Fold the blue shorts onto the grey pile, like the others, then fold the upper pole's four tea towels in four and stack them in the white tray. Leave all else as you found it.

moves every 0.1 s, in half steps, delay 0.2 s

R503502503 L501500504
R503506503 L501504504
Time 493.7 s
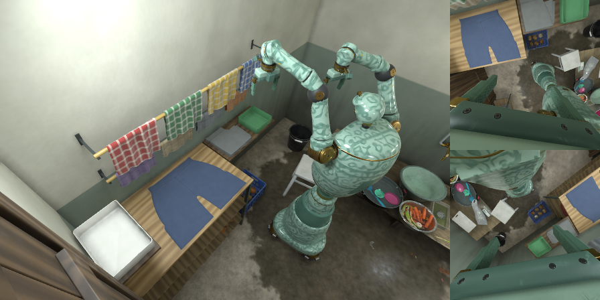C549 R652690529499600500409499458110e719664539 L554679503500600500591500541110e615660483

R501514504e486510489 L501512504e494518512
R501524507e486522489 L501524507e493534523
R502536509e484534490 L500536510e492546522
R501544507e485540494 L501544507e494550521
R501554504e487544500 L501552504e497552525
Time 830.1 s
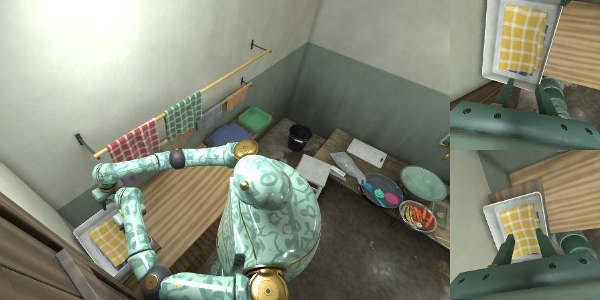C549 R385739374478597491564521574044e457706414 L413738347479597491565520574044e460692290

hold
hold
R513490510497502500500 L509490505497504503500
R526478523496506501503 L519478510495506504503
R537468537494510502500 L531468516493510504500
R545462546490514503500 L538462518490514503500
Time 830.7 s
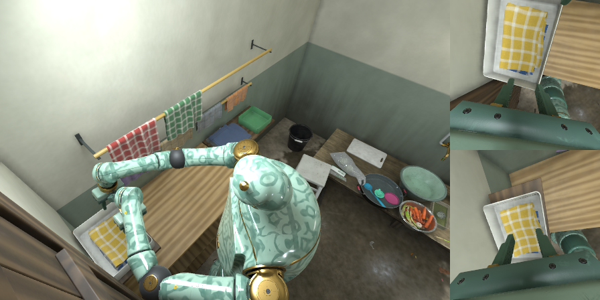C549 R386738376478597490565522573044e458706418 L414736348478597490566522572044e459690290

R550460549488516502500 L539460520490516503500
R550460549490516500500 L538460521490514503503
R549460548490514500500 L538460521490514503500
R548460546490514503504 L539458520490514503500
R549458548490514503500 L538458518490514503500
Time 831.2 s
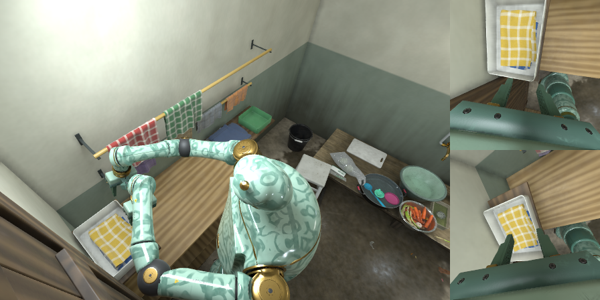C549 R398727388473595485573530561047e465706438 L424726353473595485573530561050e459681293

R548460546490514500500 L538460518490514503500
R539468538492512499500 L530468514493512504500
R526478525494508499500 L520478509494508502503
R513488510497504500500 L508490504
R504496502
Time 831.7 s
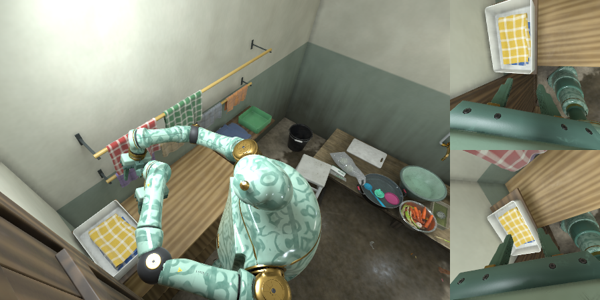C549 R410718399468593481579537549051e473702452 L433717358468593481579538549051e461672298

hold
L502500499
hold
hold
hold
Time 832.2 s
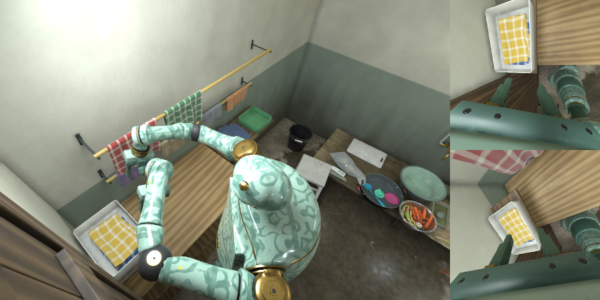C549 R410717400468593480579537548051e474702453 L433716358468593480579538548053e461671298

hold
B499499497
B497494488
B494488475
B490483462
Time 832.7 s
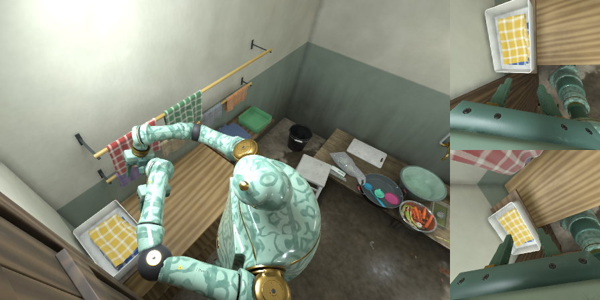C549 R411717402468593481580537547051e476702455 L434716360467593481580538547053e461671300

B487478451
B484474442
B482471435
B480469430
B480468428
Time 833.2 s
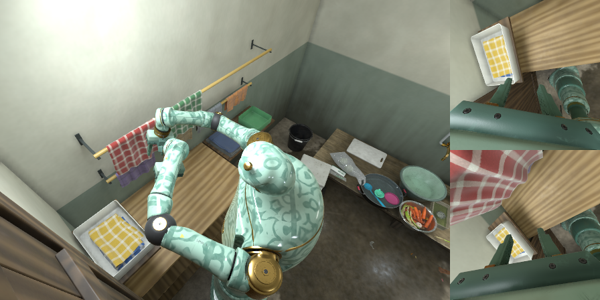C549 R433717438465593487588537531051e506702477 L447716393464593487587538531053e462671328

B480468428
B481469432
B482472438
B485476447
B489480457
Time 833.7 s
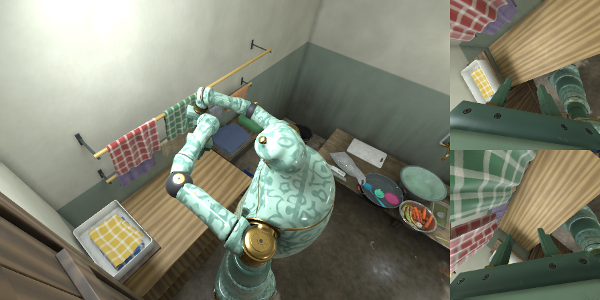C549 R475717482463593497593538506051e552702497 L476716434462592497592538506053e471671365

B492486469
B495492483
B500494491
B506489487
B512478475
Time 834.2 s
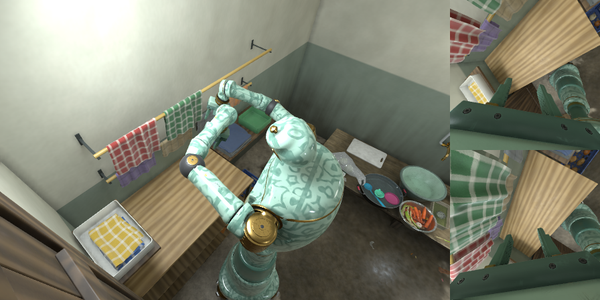C549 R490717492462593500593538498051e571702503 L487716444462592501592538498053e477671379

B516468463
B519461456
B520459453
B519463457
B515470466
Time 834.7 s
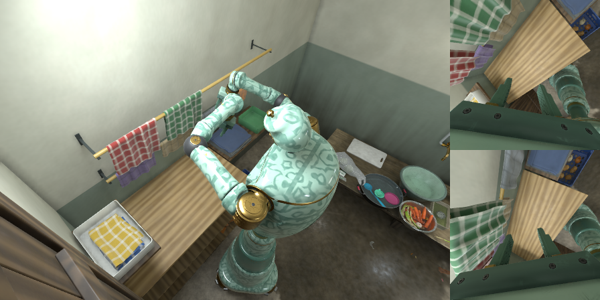C549 R508717522463593505592537485051e590702520 L498716475463593506591538485053e480671410

B510481479
hold
hold
hold
hold
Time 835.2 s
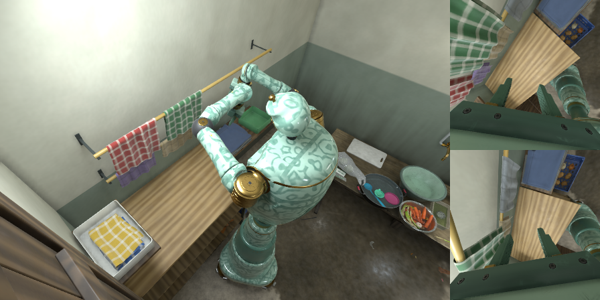C549 R518717534463593508590537479051e600702528 L505716488463593508590538479053e483671426

hold
hold
hold
hold
R491492486501504502500 L483492488501504502500
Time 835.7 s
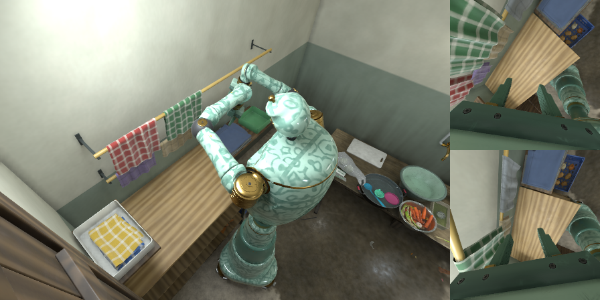C549 R518717534463593508590537479051e600702528 L505716488463593508590538479053e483671426

R484486480501508502500 L468486482501508502500
R472478472501514502500 L450478476501514502500
R465472467503518503500 L436472472503518503500
R463468463503518503500 L430470472501518504500
R464466465501518504500 L432468473501518504500e455512457
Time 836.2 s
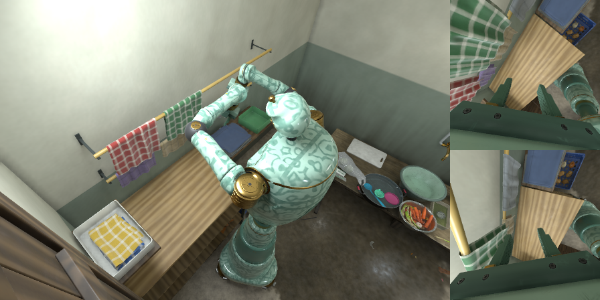C549 R512713528463592512587539471051e594698528 L495712483462592513587540471053e474671418

R465466469502518506500 L434468479501518504500e459518459
R466468471504518505500 L434468482501518504500e463510458
R466468474503518503500 L433468485503518503500e467512460
R466466474501518504500 L432466486503518503500
R464462475501516504500 L433464487501516504500
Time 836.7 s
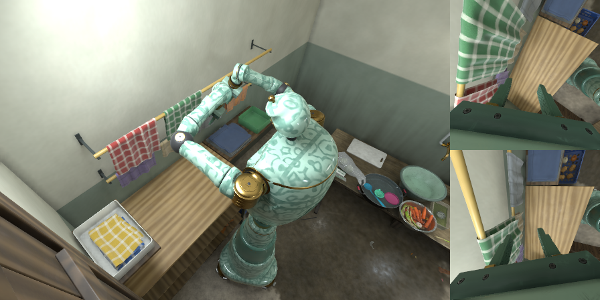C549 R502704520462590521580543458051e583690527 L477703478462590521579543458053e463674406

R464462478501516502500 L434464489500514503500
R459458482501514502500 L431458489501514502500
R453454484500512500500 L427454490500514500500
R447454492500512500500e441460468 L428456494500512500500
R443458500500512500500e443468464 L430460500500510500500e500508500
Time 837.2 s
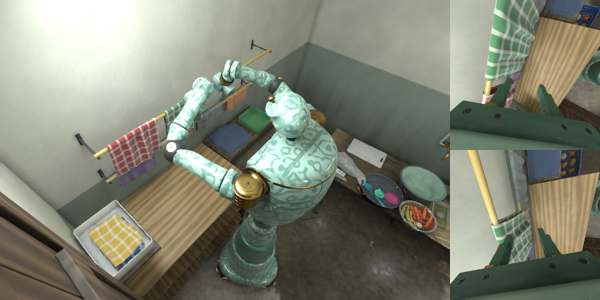C549 R491693515464590527572545447051e570678522 L458692474464590527572545447053e458675398

R449470513499510498500e448478465 L439472514499510498500e510510518
R453486525497508497500 L447486527497508497500
R452500539495504497500 L450500540496504495500
R451516545493502495500 L454516545495502494500
R458522537495500494500 L463522537495500494500
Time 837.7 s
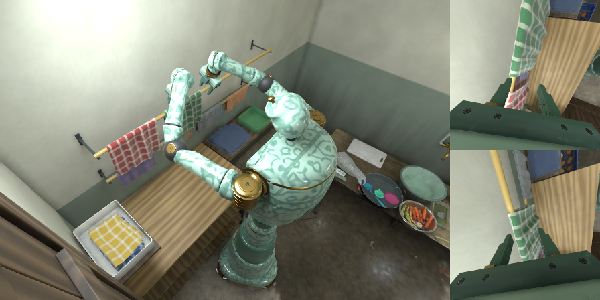C549 R477687519470591527569540440051e556673512 L441686479470591527569540440053e461676404

R467520527496500495500 L473518524497500497500
R486510514 L487508513500500500500
R498502504
hold
hold
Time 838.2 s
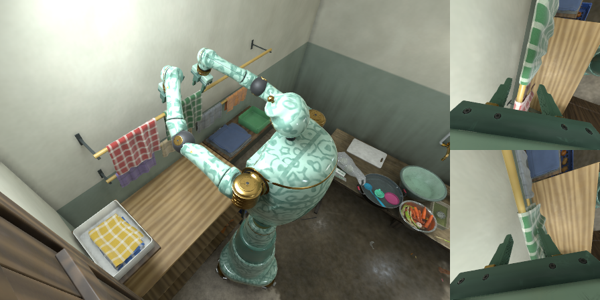C549 R470691525473594523570535438051e549672506 L435690485474593524570536438053e466675411

L500500500
hold
hold
R502500499
hold
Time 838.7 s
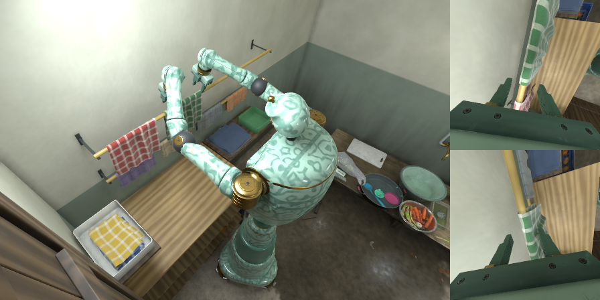C549 R470691526473593524570536438051e549672506 L435690485473593524570536438053e466675411

hold
L500500500
hold
R501502502500500500503 L500504503499500498500
R501510504 L499510506497500497500
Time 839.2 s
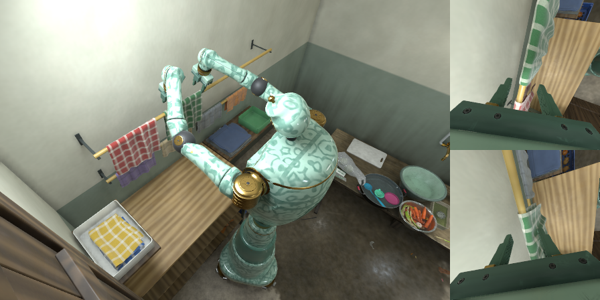C549 R470692526473593524570536438051e549672506 L435690485473593524570536438053e466675411

R500518510501500502505 L499516511496500495506
R500526513503500503500 L497524513493498495500
R497530513503500503503 L496530514493498495503
R494532512503498503500 L494532512495500494500
R492530509 L494530508496500495500
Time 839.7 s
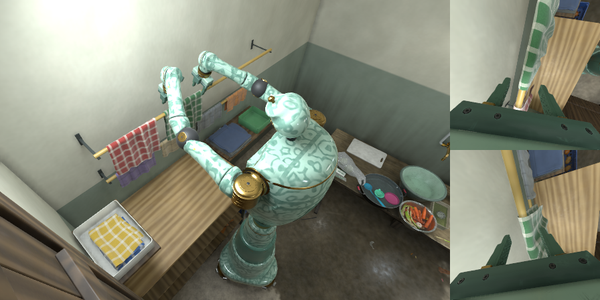C549 R470697528472593525569538439062e550676508 L434696488477595519572530437062e471674416

R491532508 L492530506
R491528505 L494528505
R495520504 L497522503
R497512503 L498514501
hold
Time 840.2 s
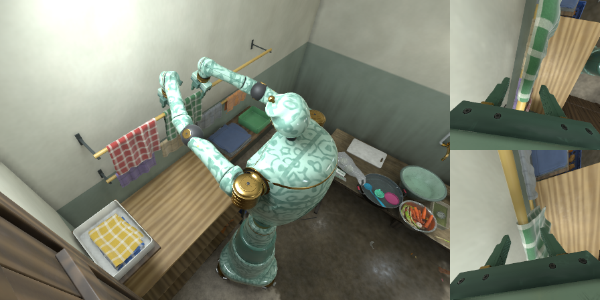C549 R467705531471592525570539440062e550681507 L432704490479596518573527437062e474675418

hold
hold
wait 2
R504498499 L503498497
hold
R502498499
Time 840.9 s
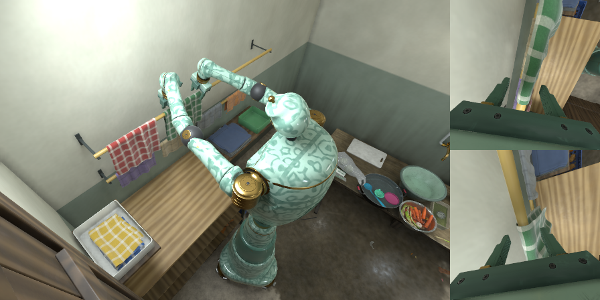C549 R467706531471592525570539440062e550681508 L432705490479596518573527437062e473675418

L502498499
hold
R502498499500500500497 L502498499500500500497
hold
R502498499500500500497
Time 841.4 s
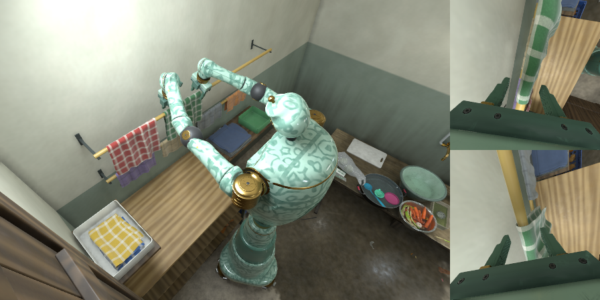C549 R467705531471592525570539440059e550681508 L432705490479596518573527437061e473676418

L500498500500500500497
R502500499500500500497
L502498499500500500497
R502498499500500500497 L502500499
L502500499500500500497
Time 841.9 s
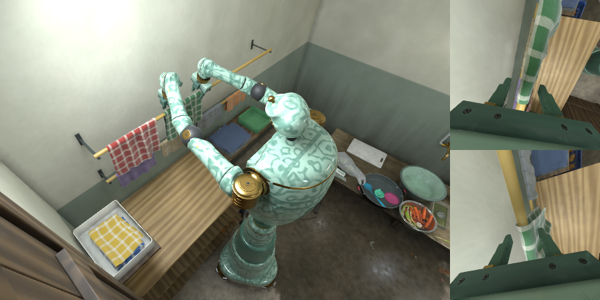C549 R468705531471592525570539440053e550681508 L432704490479596518573527437053e473675418

R502498499500500500497
R500500500 L502498499500500500497
R500500500500500500497
L502498499500500500497
R502498499500500500497
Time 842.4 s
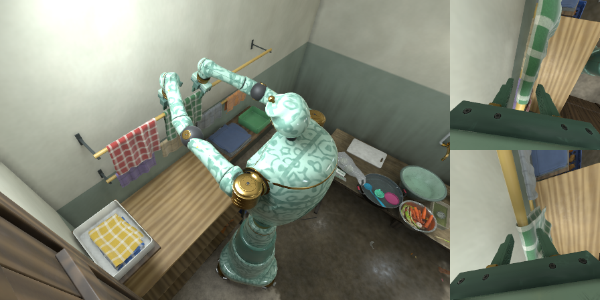C549 R467705531471592525570539440044e550681507 L432705490479596518573527437047e473675418

L502500499500500500497
R502498499500500500497
L500498500500500500497
R502500499500500500497 L500498500
L502498499501500502497
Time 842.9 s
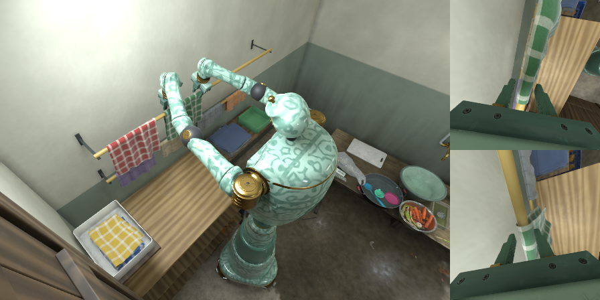C549 R468705531471592525570539440038e550681507 L432705490480596517573527437038e473675418

R502500499500502500497
L500500497500500500497
R502498499501500502497
L503498500500500500497
R500498500500500500497 L503498500
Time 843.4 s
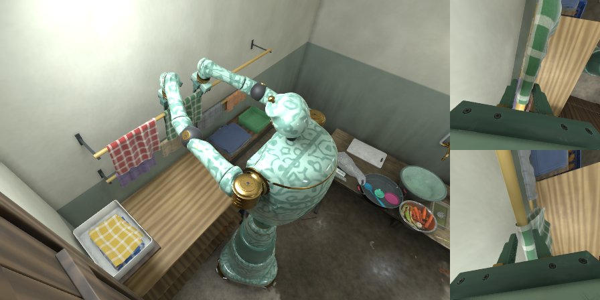C549 R468705531471592526569539439029e550681508 L432705490479596518573527437032e473676418

L502498499500500500497
R499498498502500499497
L499500498500500500497
R498498501500500500497
L498500501500500500497
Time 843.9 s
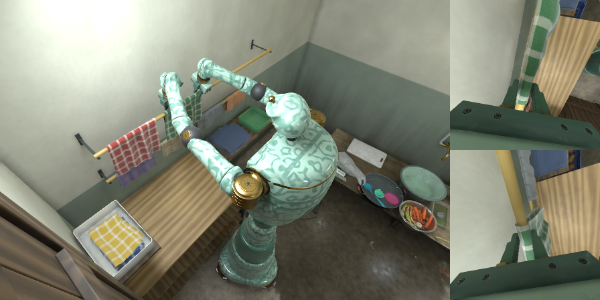C549 R468705531471592526569539439024e550681507 L433704489479596518573527437024e473676418

R498498501501500502497
hold
hold
hold
hold
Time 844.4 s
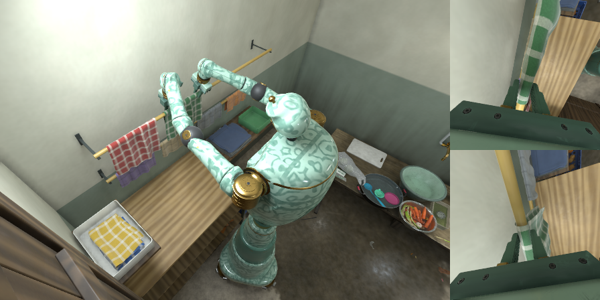C549 R468705530471592526569539439023e550681507 L433704490479596518573527437024e473675418

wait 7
R500496500 L500498500
R502494499 L502494499
R502492499500500500497 L500494497
R503492497 L500492497500500500497
R503490497 L502492499
R503490497 L503492500500500500497
R503492497500500500497 L503492500
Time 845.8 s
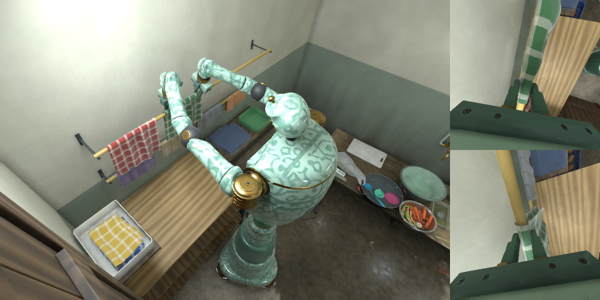C549 R468704530471592526569539439022e550681508 L433703489479596518573527437022e473675418

R503494497500500500497 L503490497
R502496499500500500497 L502492499501500502497
R502496499 L502496499500500500497
R502496499500500500497 L502498499500500500497
L502498499500500500497
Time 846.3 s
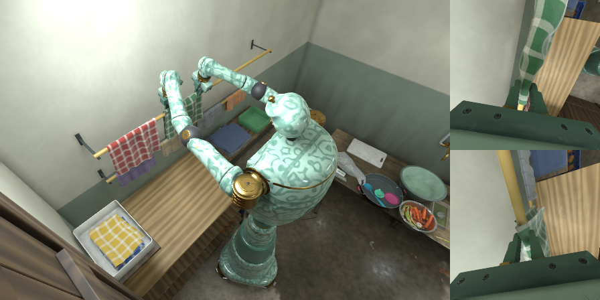C549 R469703530471592526569539439017e551680508 L433702489479596518573528437019e473674418

R502496499500500500497 L502498499500500500497
L502496499
R502496499500500500497 L502496499500500500497
hold
R502496499500500500497 L502496499500500500497
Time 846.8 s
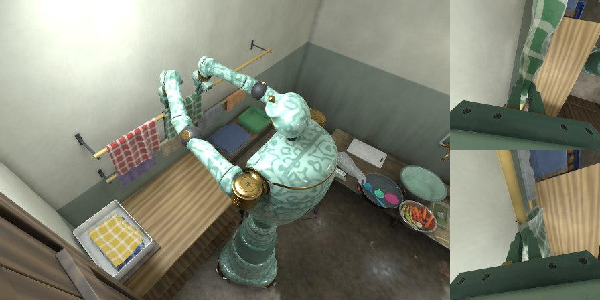C549 R469702530471592526569539439009e551680508 L433701489479596518573527437013e473674418

hold
R501500502 L500496500500500500497
R500500500
R502498499 L500496500
R502496499500500500497 L502494499
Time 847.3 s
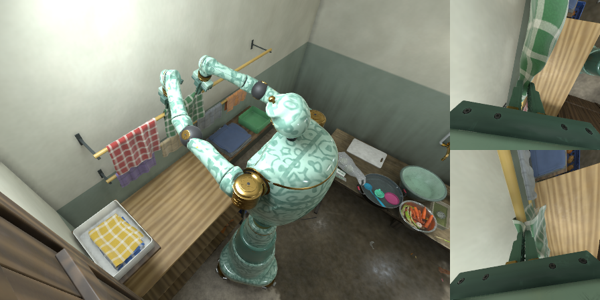C549 R469701529471592526569539439004e551679508 L433700488479596518573527437011e473674417

R504494499 L503492497
R503494497 L503492497
R503492497 L503490497
R503492497 L503490497
R503494497500500500507
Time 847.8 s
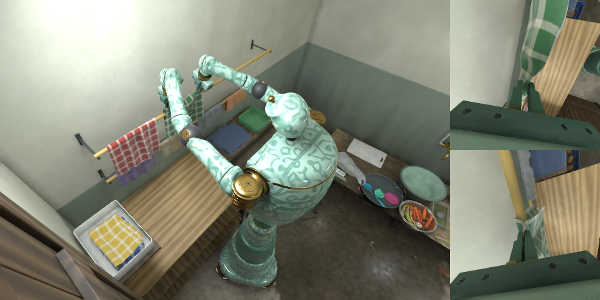C549 R470700529471592526569539439002e551679508 L434699488479596518573527437011e473673417

hold
R502498499
hold
hold
hold
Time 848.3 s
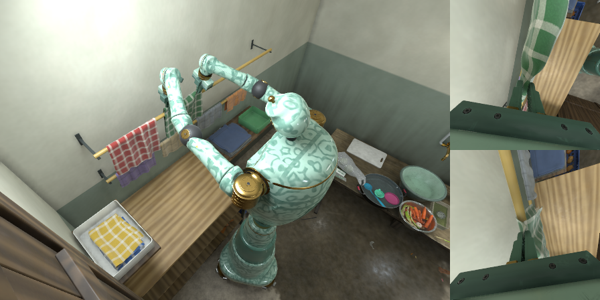C549 R470699529471592526569539439002e551678508 L434698488479596518573527437011e473673417

hold
hold
R502498499501500502490 L502498499500500500494
L502498499500500500494
R502500499500500500500
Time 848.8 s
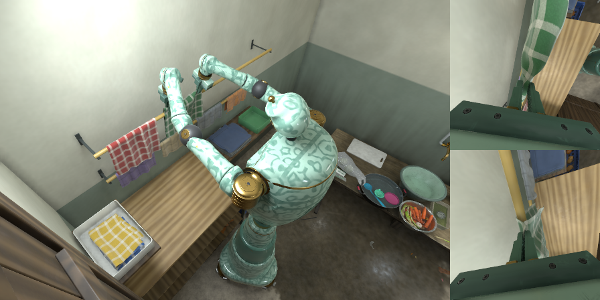C549 R470699529471592526569539439002e551678509 L434698488479596518573527437010e473673417

hold
hold
hold
hold
hold
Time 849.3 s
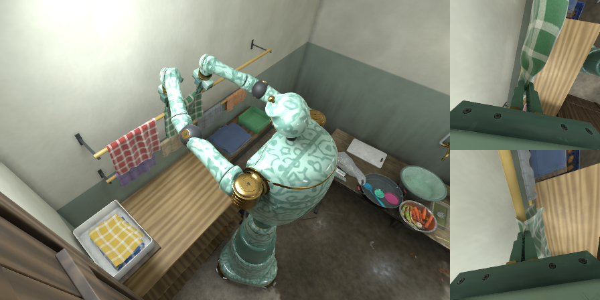C549 R470699529471592526569539439002e551678509 L434698488479596518573527437008e473673417

hold
hold
hold
hold
hold
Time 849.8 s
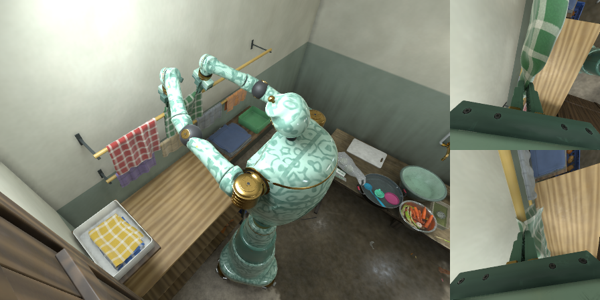C549 R470699529471592526569539439002e551678509 L434698488479596518573527437008e473673417

R503484497501500502500 L505486496504500505500
R506470495503500503500 L508472494506502508500
R509454492504500505500 L510458490512502511500
R512446490505500506500 L514448486514500514500
R514440489506500508500 L516442485514500517500
R516442487506500508500 L516442487513500516500
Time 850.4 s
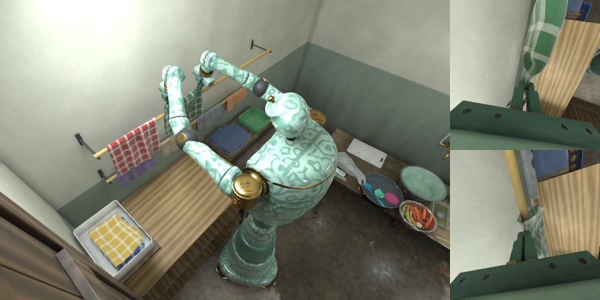C549 R472690528468590528568543441002e553675510 L436689486471592525570538439008e467675412

R517442489506500508500 L516442487512500511500
R516444487506500508500 L516442485509500508500
R516442487508500506500 L516442485508500509500
R517442486508500506500 L515442483508500509500
R519442485508500509500 L515442483506500508500
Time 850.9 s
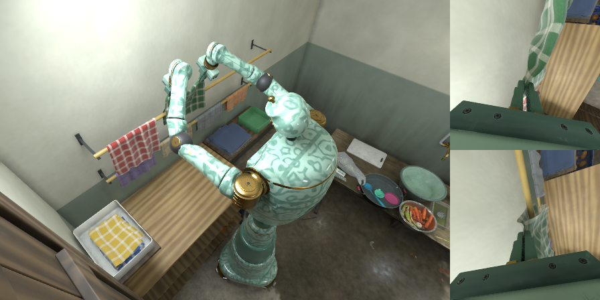C549 R475675524461586534564552444002e556668511 L440674483461585534564552444008e464672407

R520444484508498509500 L517444483506500508500
R523448484508500509500 L520448484506500508500
R525452483508500509500 L522452479508500509500
R526454479508500509500 L524454475508500509500
R530456473509500508500 L527456473508500509500
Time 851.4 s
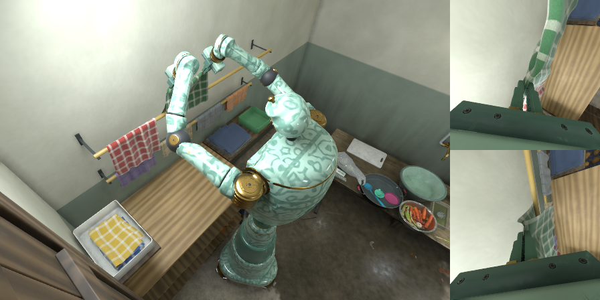C549 R481660520454579540559561448002e561661513 L445659478454579540560561448008e462664403

R533458471509500508500 L532456469509502511500e491464466
R536464471508500509500 L533462468509500508500e490462459
R531472475506500508500 L528472474507500505500
R522480482504500505500 L522480482504500505500
R509492492 L511490491
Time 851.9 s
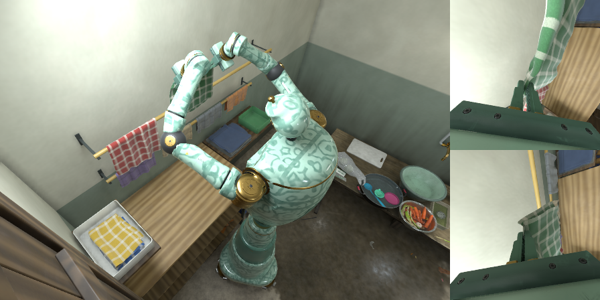C549 R489650513447571546554570453002e568655515 L453649470448572546554570453008e460656394

hold
hold
R500498500
hold
R503498497
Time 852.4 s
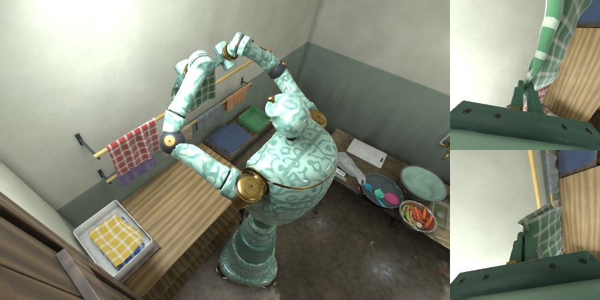C549 R490649512447571546554570453002e569654515 L454648470447571546553571453008e460655393

hold
hold
hold
hold
hold
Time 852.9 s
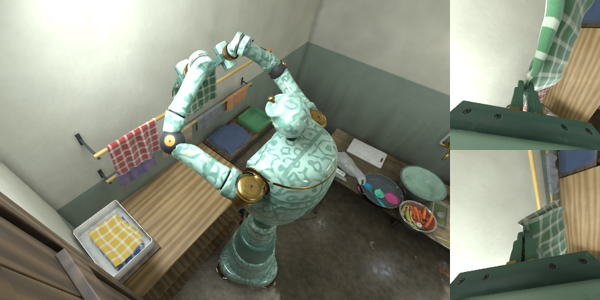C549 R490649512447571546554570453002e569654515 L454648470447571547553571453008e460655393

hold
hold
hold
hold
hold
